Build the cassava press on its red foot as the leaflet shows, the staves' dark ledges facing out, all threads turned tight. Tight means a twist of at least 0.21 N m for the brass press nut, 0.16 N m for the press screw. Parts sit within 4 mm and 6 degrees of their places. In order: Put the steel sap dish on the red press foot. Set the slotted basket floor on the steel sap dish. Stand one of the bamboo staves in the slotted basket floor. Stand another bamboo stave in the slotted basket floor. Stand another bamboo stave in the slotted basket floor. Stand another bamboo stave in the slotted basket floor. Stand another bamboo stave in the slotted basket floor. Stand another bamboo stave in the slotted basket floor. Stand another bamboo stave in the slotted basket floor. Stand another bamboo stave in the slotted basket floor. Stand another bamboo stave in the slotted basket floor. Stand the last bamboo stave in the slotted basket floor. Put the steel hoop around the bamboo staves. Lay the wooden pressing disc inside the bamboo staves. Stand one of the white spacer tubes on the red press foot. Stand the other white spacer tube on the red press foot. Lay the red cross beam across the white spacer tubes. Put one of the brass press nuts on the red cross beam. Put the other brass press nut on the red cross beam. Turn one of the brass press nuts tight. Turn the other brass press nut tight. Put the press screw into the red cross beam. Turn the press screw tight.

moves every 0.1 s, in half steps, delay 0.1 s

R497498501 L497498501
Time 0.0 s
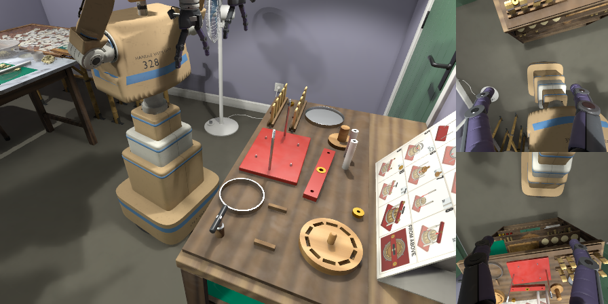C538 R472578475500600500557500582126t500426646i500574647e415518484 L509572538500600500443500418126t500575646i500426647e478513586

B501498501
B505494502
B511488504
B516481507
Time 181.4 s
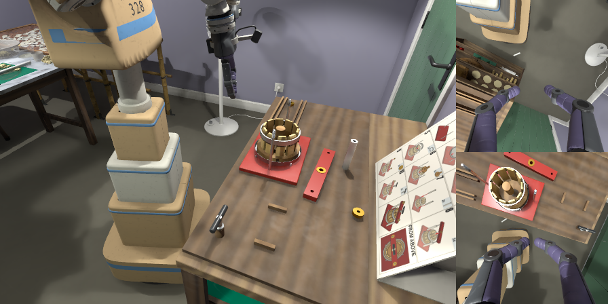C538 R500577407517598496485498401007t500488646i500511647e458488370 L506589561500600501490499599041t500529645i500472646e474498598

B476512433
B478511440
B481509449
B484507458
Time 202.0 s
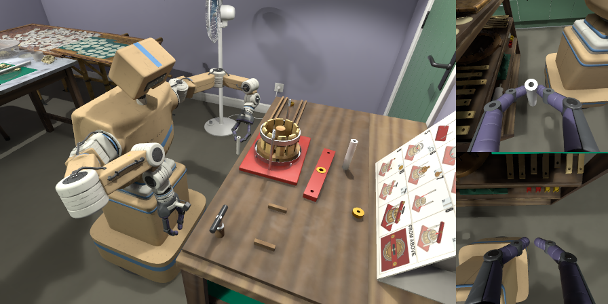C538 R457697393516598490456498410007t500488646i500511647e414620360 L515702536469559425408501539013t500515646i500485646e485650609

R498462499e498466504 L498462499e503468493
R497464501e498468504 L498462499e503470493
R497468501e498472504 L498466499e504472491
R498464499e498470504 L498464499e504472491
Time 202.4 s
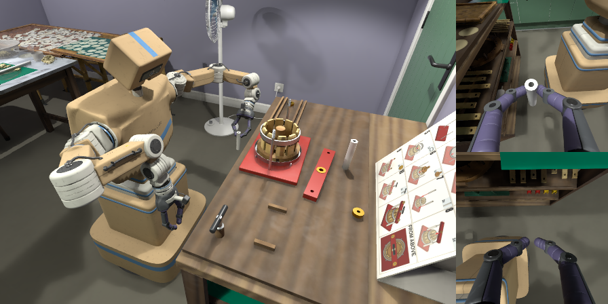C538 R457690393516598490456498410007t500488646i500511647e413612361 L514695536469559425408501539013t500515646i500485646e485643608

R498462499e498466504 L498462499e503470493
R498466499e498470504 L498464499e503472493
R498468499e501474503 L498468499e503474493
R497468501e501472503 L496466498e504474491
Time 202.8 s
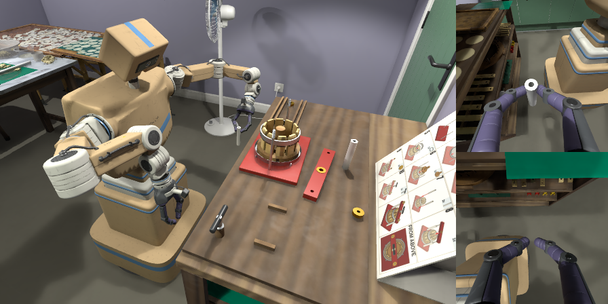C538 R457683393516598490456498410007t500488646i500511647e412605362 L515687536469559425408501539013t500515646i500485646e485636607

R497462501502500501500e498466504 L496460498e504468491
R498460499e498464504 L496458498e504466491
R498458499500500500500e498462504 L498458499e504466491
R498464499e500466504 L498462499e504468491
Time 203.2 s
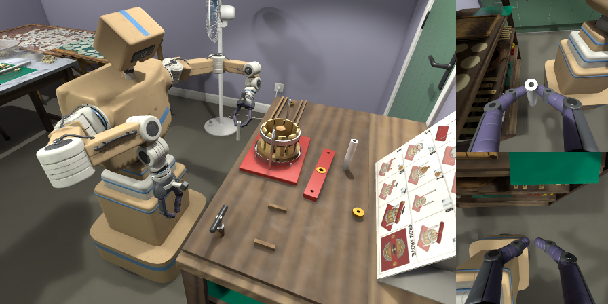C538 R457675393515598491456498410007t500488646i500511647e411598363 L514679536469559425408501539013t500515646i500485646e485629606

R498464499e500468504 L496464498e505470489
R498460499e500464504 L496460498e505466489
R496458500e500462504 L498458499e505464489
R496460500500500500500e500462504 L498458499e505464489
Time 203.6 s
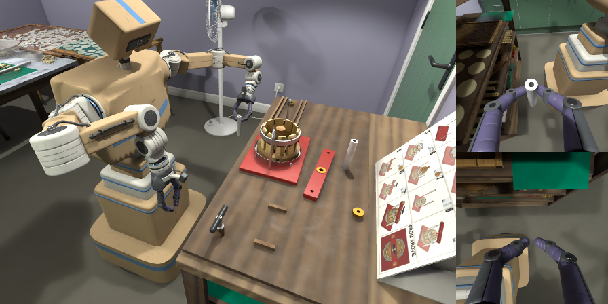C538 R457667393515598490456498410007t500488646i500511647e411590363 L515671536469559425408501539013t500515646i500485646e485622605

R498470499e501468503 L496468498502500501500e505466489
R498478499e503476503 L496478498e504472491
R498486499 L496484498e503484493
hold
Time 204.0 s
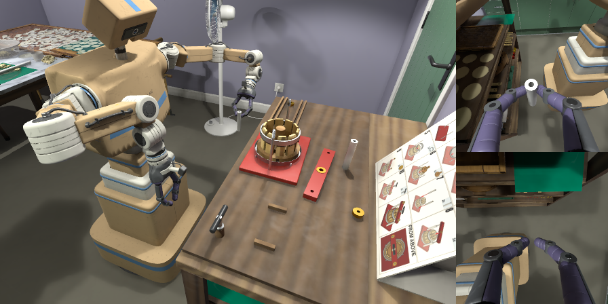C538 R457661393515598490456498410007t500488646i500511647e410582364 L515666536469559426408500539013t500515646i500485646e485614603

hold
L498496499
R498492499 L498492499
R498486499e502492501 L498484499e503490497
R498476499e501482503 L497476501e502478494
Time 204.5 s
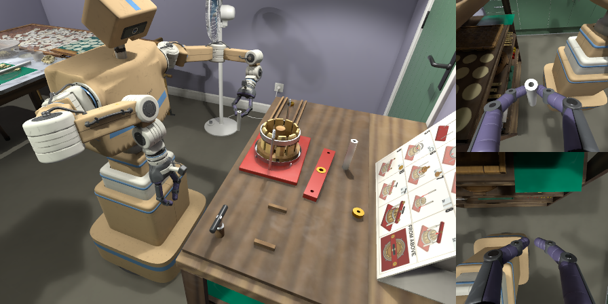C538 R457661393515598490456498410007t500488646i500511647e410582364 L515665536468559426408500539013t500515646i500485646e485614603

R496468500e501472503 L496468500e502470494
R496462500e500466504 L496460498e503464493
R498456499e498464504 L496454498e503460493
R498450499e498460504 L496448498e502458494
